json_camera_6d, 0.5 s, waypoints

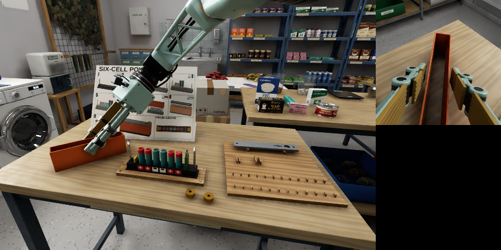R -307 55 629, -62 77 -11, -55 -33 77, 50. Base. Camera 363, 1 -92 -40
{"arm": {"position": [-0.307, 0.055, 0.629], "rotation": [-0.556, -0.537, -0.634, -0.551, -0.334, 0.765], "gripper": 0.050}, "base": [0.000, 0.000, 0.000]}

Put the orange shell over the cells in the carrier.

{"arm": {"position": [-0.303, 0.032, 0.619], "rotation": [-0.545, -0.562, -0.622, -0.529, -0.345, 0.775], "gripper": 0.035}, "base": [0.000, 0.000, 0.000]}
